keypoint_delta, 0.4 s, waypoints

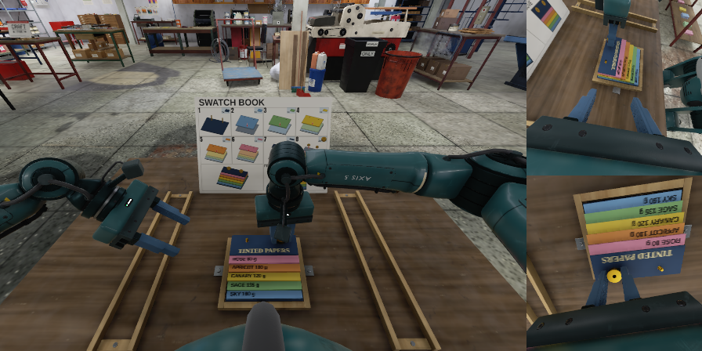R 42 412 277, 1 100 0, -99 1 -12, 24. L -172 351 242, 71 71 1, 0 1 -100, 62. Base. Head 0 39. Camera 478, 0 64 77, 100 0 0

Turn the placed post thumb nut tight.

R500500500480500474521500530 L500500500 B500500500
